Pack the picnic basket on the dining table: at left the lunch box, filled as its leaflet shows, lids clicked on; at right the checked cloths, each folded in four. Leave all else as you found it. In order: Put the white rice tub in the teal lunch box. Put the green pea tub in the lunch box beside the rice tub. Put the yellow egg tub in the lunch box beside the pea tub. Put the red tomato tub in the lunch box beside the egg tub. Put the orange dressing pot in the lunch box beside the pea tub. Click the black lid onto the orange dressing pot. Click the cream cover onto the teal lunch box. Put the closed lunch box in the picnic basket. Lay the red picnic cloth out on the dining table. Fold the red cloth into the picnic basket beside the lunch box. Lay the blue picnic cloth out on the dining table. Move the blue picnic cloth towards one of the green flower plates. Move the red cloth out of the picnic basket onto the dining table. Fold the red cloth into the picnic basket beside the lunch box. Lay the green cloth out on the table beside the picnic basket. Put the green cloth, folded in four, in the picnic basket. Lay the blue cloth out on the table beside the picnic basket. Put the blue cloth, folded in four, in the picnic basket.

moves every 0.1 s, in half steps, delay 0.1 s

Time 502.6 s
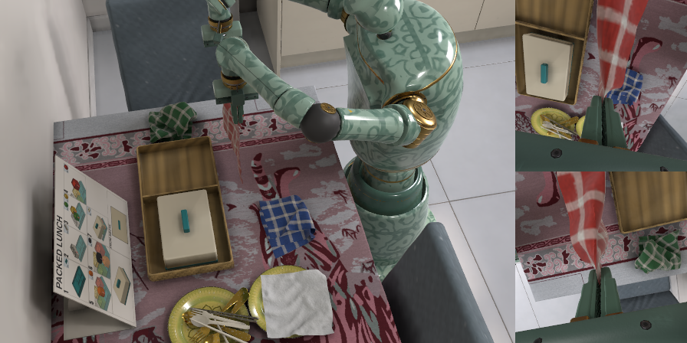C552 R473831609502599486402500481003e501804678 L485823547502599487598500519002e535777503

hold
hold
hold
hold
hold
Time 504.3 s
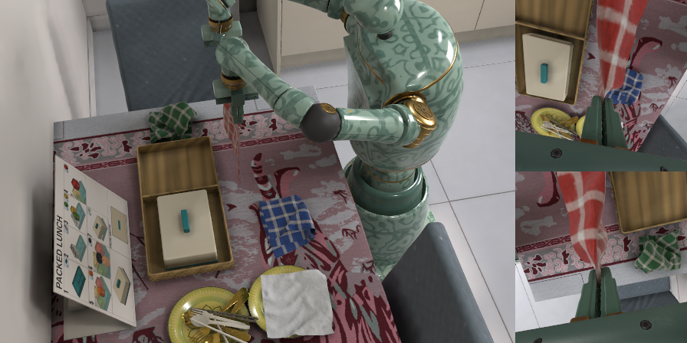C552 R473831609502599486402500481003e501804677 L485824547502599487598500519002e535777504

R486520499 L489522496
R484526499 L487528493
R486536499 L487536493500498500500
R488542499 L489544494
R494544501 L495548495
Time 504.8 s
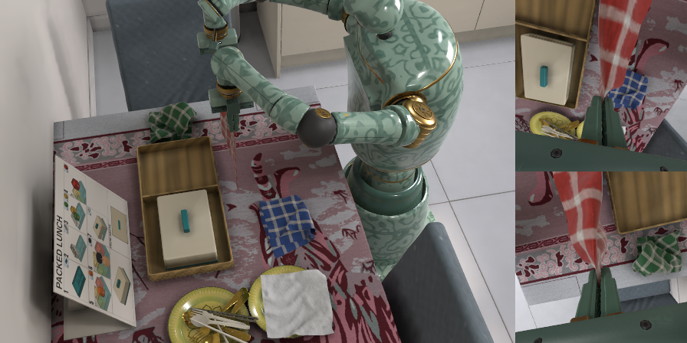C552 R469840609503599486402500481003e500811676 L481833546503599487598500520002e533782503

R502546502 L502548498
R511546504 L514546501
R521544507 L522544505
R529542506 L529542506
R533542507 L533542507
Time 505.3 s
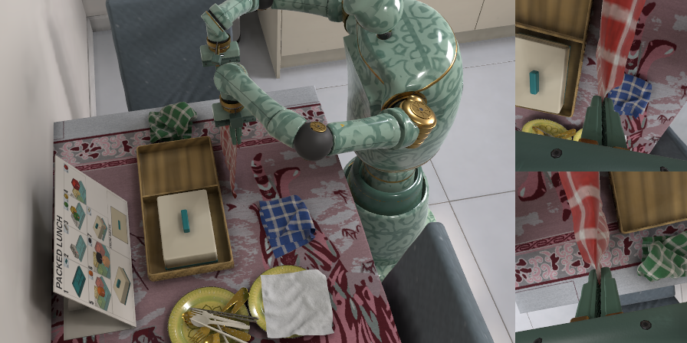C552 R473852610502599486402499481003e501820680 L485845546503599487598500520002e532790499

R535540507 L535540507
R537540508502500498500 L537538508
R537540508 L539538508
R537538508 L537538508
R537538510 L537538510
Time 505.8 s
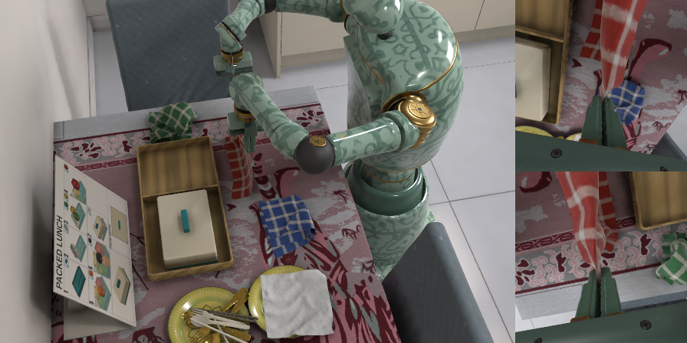C552 R482863612503599487402500481003e505827685 L495856548503599487598500520002e533797494

R539538510 L539538510
R539538510 L539538508
R539538508 L539536508
R539536508 L539536508
R541536509 L539536508
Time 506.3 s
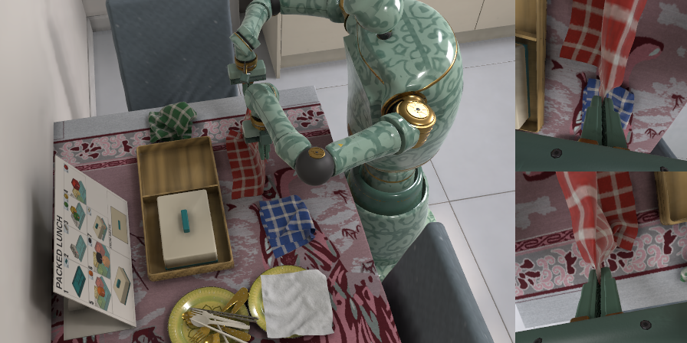C552 R493875614503599486402500481003e509834690 L506868550503599487598500520002e533803491

R541536509 L541536509
R541536509 L543536509
R541536509 L541536509
R541534509 L541536511
R541536509 L541534511
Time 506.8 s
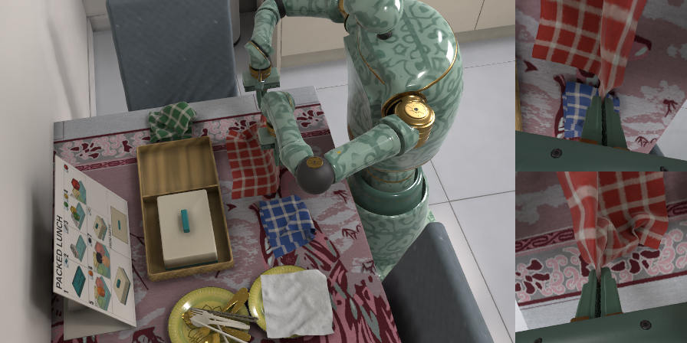C552 R503884616503599486402500481003e514840694 L516877552503599487598500520002e534810490

R539534508 L539532508
R535530507 L535530507
R529524506 L529526506
R522518505 L523518505
R516514503 L516512503
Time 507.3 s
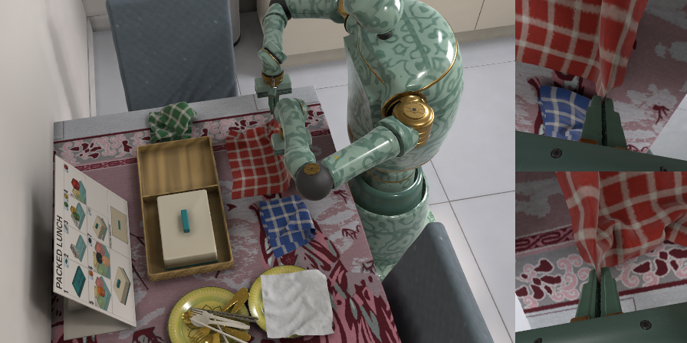C552 R512891618503599486402500481003e519845697 L525884554503599487598500520002e534816490

L508506502
R504502501 L504502501
hold
hold
hold
R496488499 L496490499
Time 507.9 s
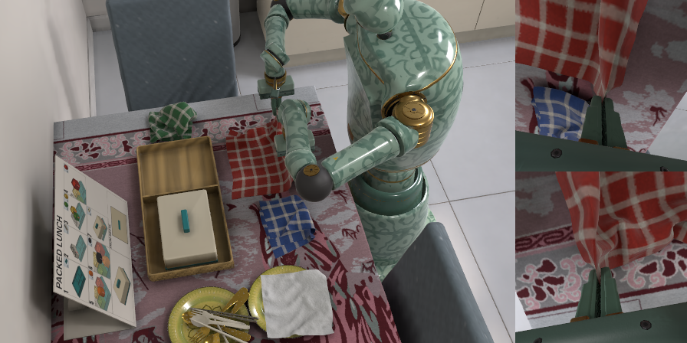C552 R513892618503599486402500481003e519846697 L526885554503599487598500520002e534817490

R490476498 L490478498
R482466496 L482466496
R478458495 L479458493
R477452495 L477454493498500500500
R478450495 L479452493
